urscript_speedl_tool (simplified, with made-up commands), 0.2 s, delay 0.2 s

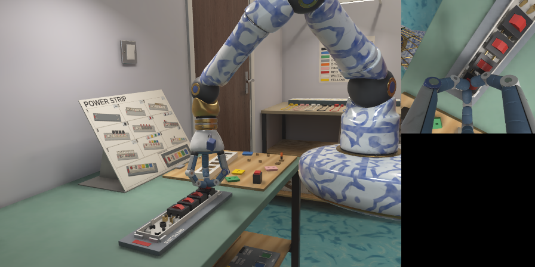R 6 307 874, -1 99 -17, -92 6 39, 8, tips 0 -6 131, 13 6 132, -14 6 133. Base. Camera 348, -1 19 98, 100 4 0

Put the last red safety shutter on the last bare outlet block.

speedl(in_tool([-0.007, 0.009, 0.002, 0.00, 0.00, 0.00]), a=5)
rq_move(255)
set_thumb([0.000, 0.000, 0.000])
set_index([0.000, 0.000, 0.000])
set_middle([0.000, 0.000, 0.000])
set_base([0.000, 0.000, 0.00])
